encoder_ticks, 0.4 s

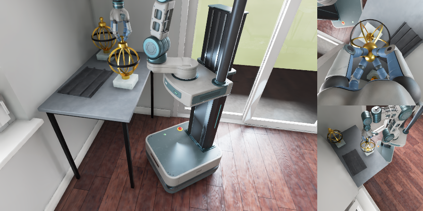R joints 30 29 -18 116 -2 82 -7, 328 -289 1075, 0 0 -100, 63 -77 0, 23, tips 0 -21 157, 21 0 157, 0 21 157, -21 0 157. Torso joints 568. Base. Camera 653 804 1457, -37 -69 -62, -89 46 2
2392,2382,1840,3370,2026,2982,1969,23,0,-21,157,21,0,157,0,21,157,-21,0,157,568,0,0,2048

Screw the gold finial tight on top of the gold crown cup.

2305,2520,1875,3340,2024,2979,2517,8,0,-15,154,11,0,152,0,10,152,-11,0,152,568,0,0,2048
